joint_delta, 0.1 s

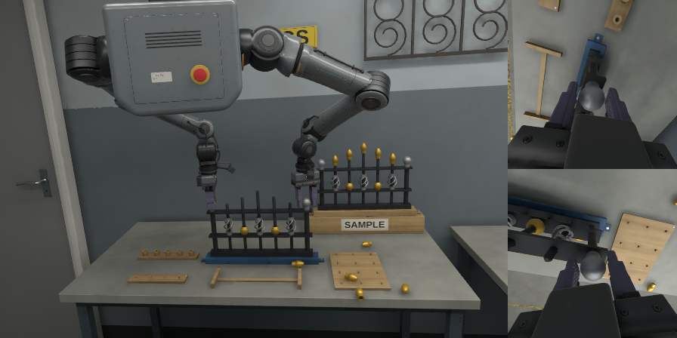R joints -20 68 -19 115 -60 -35 96, 234 -399 996, 0 0 -100, 15 -99 0, 43. L joints 71 -3 -118 86 -62 -17 -97, 322 -50 998, 0 0 -100, 99 -12 0, 43. Torso joints 697. Base. Camera -1088 -66 1468, 97 -11 -24, -12 -99 -6

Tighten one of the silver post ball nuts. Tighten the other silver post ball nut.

R525521459502520511241500 L464520548493464463715500 B500500500
